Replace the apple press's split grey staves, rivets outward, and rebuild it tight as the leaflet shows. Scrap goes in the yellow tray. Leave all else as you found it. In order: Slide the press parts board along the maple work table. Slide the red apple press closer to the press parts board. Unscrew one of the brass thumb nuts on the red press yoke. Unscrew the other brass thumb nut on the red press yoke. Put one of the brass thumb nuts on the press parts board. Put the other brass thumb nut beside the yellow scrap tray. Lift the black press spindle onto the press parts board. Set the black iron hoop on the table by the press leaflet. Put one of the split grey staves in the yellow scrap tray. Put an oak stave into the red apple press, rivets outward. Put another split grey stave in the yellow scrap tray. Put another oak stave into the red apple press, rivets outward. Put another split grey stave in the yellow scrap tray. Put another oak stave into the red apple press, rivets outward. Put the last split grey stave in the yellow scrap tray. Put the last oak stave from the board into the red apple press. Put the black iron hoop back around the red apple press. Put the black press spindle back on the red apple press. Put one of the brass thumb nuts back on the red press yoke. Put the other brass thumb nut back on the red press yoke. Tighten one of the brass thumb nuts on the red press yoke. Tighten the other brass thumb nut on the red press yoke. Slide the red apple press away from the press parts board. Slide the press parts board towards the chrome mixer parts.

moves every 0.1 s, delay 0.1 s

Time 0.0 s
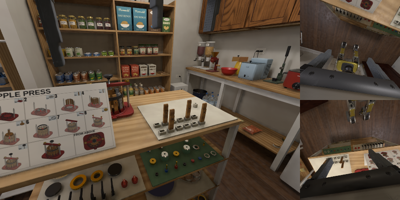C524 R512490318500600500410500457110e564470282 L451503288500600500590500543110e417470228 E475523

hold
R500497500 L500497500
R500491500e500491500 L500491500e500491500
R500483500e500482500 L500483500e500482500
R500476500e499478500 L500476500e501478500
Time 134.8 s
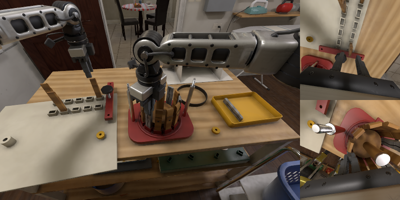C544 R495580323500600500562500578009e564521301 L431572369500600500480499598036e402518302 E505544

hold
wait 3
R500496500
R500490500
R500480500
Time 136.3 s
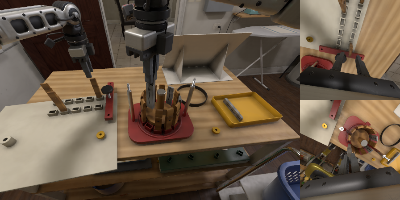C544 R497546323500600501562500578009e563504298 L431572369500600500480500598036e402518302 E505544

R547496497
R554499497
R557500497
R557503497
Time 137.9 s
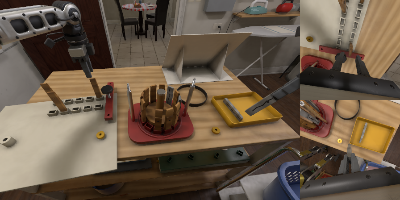C544 R591559319483596522580500560009e623523245 L431572369500600500480500598036e402518302 E505544

R538515516516517509500
R522518530516517508500
R506521543516517507500
R497523550517517506500 L500501501
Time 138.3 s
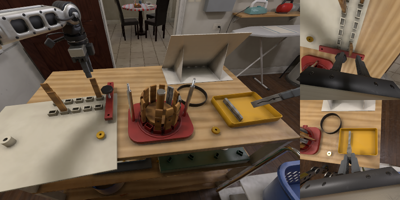C544 R605566329481585549593500537009e625527231 L431572369500600500480499598036e402518302 E505544

R494523549516516504500
R494521538512511503500 L500500500
R495517525508507502500
R496511512505504501500e500499508
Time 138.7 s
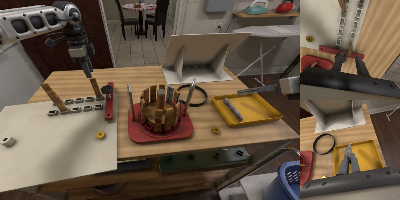C544 R603576347488573568598500518009e624530239 L431572369500600500480500598036e402518302 E505544

R497506504e499498504
hold
hold
hold
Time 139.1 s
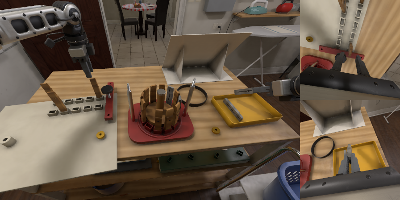C544 R603578349489570570599500516009e624530241 L431572369500600500480499598036e402518302 E505544

R499506500500500500507
R499513500
R499521500
R498524500499500501500
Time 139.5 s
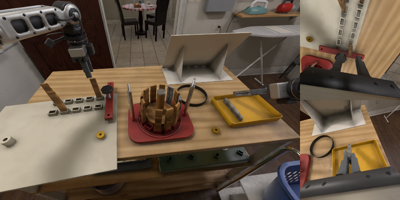C544 R602581349489570570599500516009e624530241 L431572369500600500480499598036e402518302 E505544

R498522499
R499518497
R501518492
R502520488500500500507
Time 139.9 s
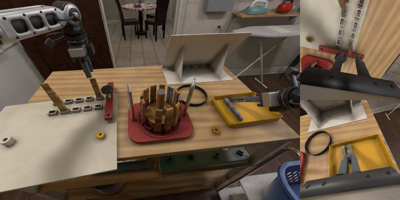C544 R602591349489571570599501516009e624532243 L431572369500600500480500598036e402518302 E505544

R503524487
R502524488499500500507
R502523489
R501522491
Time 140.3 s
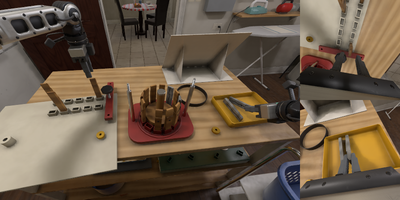C544 R603601343489571570599501516010e624534240 L431572369500600500480500598036e402518302 E505544

R501519493
R500515495499500500512
R500508498
hold
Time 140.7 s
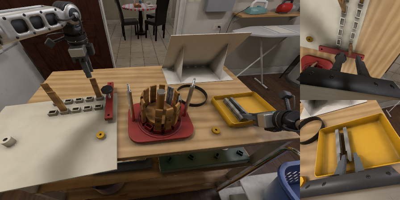C544 R603608340488571570599501516022e624536240 L431572369500600500480500598036e402518302 E505544

hold
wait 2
R500500500 L500503500
L500507500
L500513501
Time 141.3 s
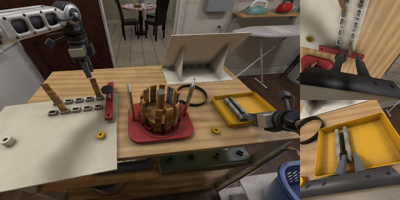C544 R603608340489571569599501516022e624536240 L431572369500600500480499598036e402518302 E505544

L500517501
L501520501499500500500
L501519501
L501514501
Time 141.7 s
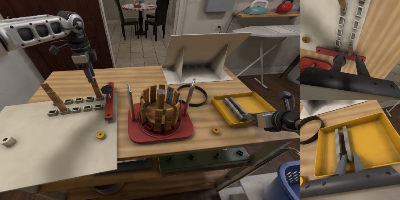C544 R603608340489571569599501516022e624536240 L431579369500600500480500598036e403521303 E505544

L500508501
L500504500
hold
hold
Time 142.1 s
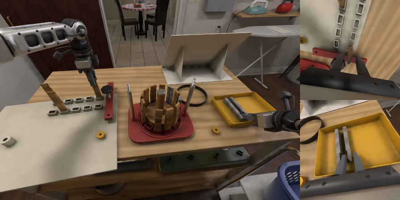C544 R603608340489571569599501516022e624536240 L431584369500600499480500598036e403523303 E505544

L500500500500500499464
hold
hold
hold
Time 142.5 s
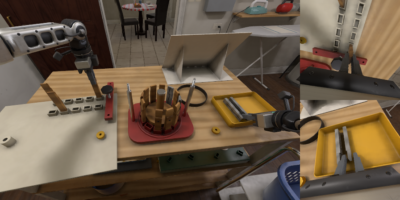C544 R603608340489571569599501516022e624536240 L431584369500600500480501598009e403523303 E505544

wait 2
L500494500
L500487500
L500479500
L500475500
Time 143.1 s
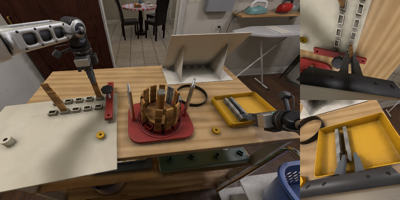C544 R603608340489571569599501516022e624536240 L431581369501600500480500598009e403522303 E505544

L500477501
L500484500
L500492500
hold
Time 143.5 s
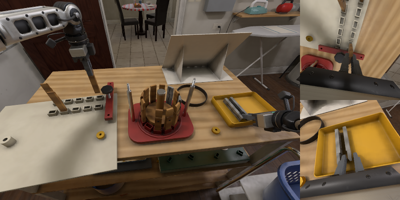C544 R603608340489571569599501516022e624536240 L431572369500600500480501598009e403518303 E505544

hold
R501494497 L500492500500495500500
R502486494 L501482499500488500500
R502475489497500499500 L504469497500480500500e503482498
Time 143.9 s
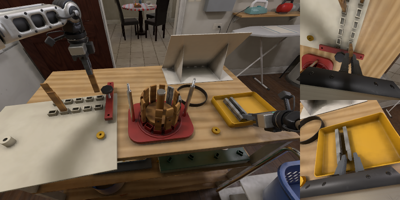C544 R603608340488571569599501516022e624535239 L431571369500600499479501598009e404518303 E505544

R500468485493500499500 L509461494500472501500
R495465486488500498500 L519460486500468501500
R488466489482499497500 L529465479500466500500
R482466493478499497500 L535468475500464500500
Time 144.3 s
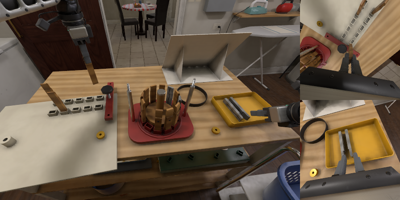C544 R604597335490576564599500515022e625531233 L434557367500600500447500585009e405509302 E505544

R478466497477500496500e495492537 L538469472500464500500
R476466498477500496500 L540470471499464500500
R475466498477500496500 L540470471499464500500
R477467498477500496500e482483548 L540471471500464500500
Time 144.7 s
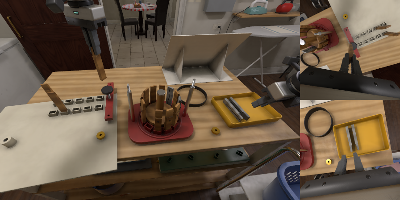C544 R594580332494594533599500516022e623528247 L452541354500600500408500540009e407501300 E505544

R479469498479500497500 L540472471500464500500e517478495
R484475498485500497500 L540478470500464500500e519477496
R489484499490500498500 L542484470500464500500e519479496
R495493500 L542495470499465499500e520484498
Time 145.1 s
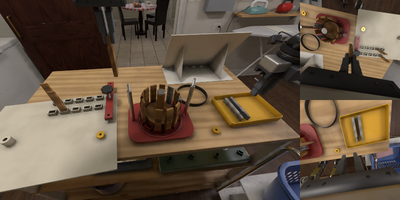C544 R585566331499600504599500516022e616521264 L470529341499600500401499486009e415491298 E505544

L541506471500466499500
L535520474500467500500
R500501500500500500500 L529531478499469500500
R500501500 L522534485499477499500
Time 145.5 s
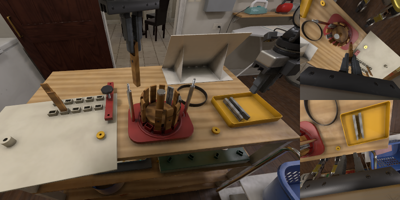C544 R584565331500600500599500516022e614520266 L487532328499600500421500439009e423486298 E505544

L515534489500486500500
L508530493500494500500
L503527498
L501531500
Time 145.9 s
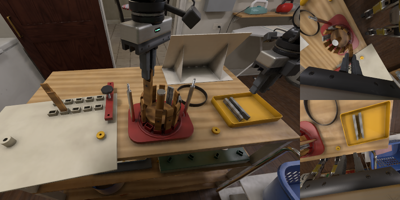C544 R584565331500600500599500516022e614520266 L494546323499600500437499422009e426488300 E505544

L500537500
L500540500
L499538500
L500530500
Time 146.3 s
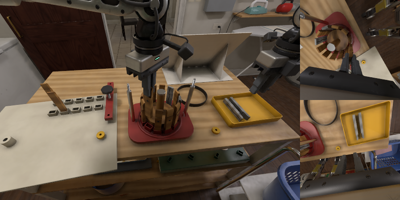C544 R584565331500600500599500516022e614520266 L494562323499600499437499422009e427494304 E505544

L500521500
L500512500
L500505500
hold
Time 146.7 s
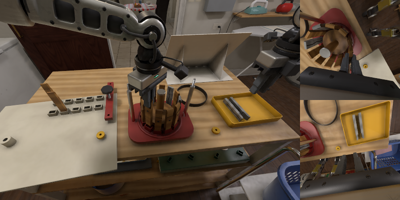C544 R584565331500600500599500516022e614520266 L494572323500600499437499422009e427498306 E505544

hold
L500500500
hold
L500500500500499500500
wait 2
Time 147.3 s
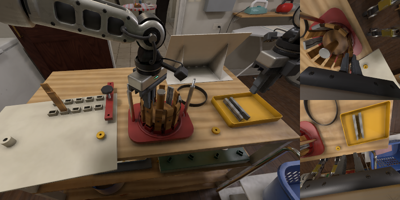C544 R584565331500600500599500516022e614520266 L494572323500600499438499422009e427499306 E505544

L500501500
L500503500501499500500
L500506500
L500507500500499500500
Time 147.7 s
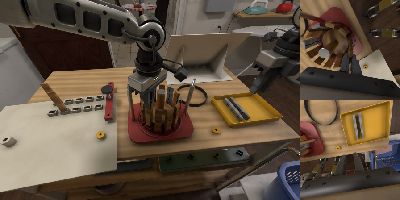C544 R584565331500600500599500516022e614520266 L494573323500600500438500421009e427499306 E505544

L500507500e502500500
L500505500
L500503500
L500501500
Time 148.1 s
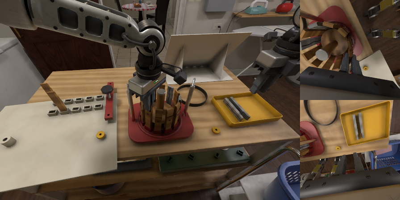C544 R584565331500600500599500516022e614520266 L494576323499600500439500421009e428499306 E505544

hold
hold
L500505500
L500511500
L500512500
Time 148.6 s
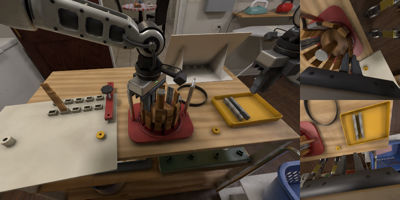C544 R584565331500600500599500516022e614520266 L494577323500600500439500421009e428499306 E505544

L500509500500500500527
L500505500
L500502500
hold
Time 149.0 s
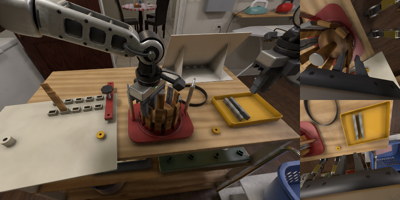C544 R584565331500600500599500516022e614520266 L494581323500600500439500421036e429501307 E505544

R499499500 L500499500
R493498501501501500500 L500492500
R483496501502502500505 L500481500
R470492502503503500500 L498468501
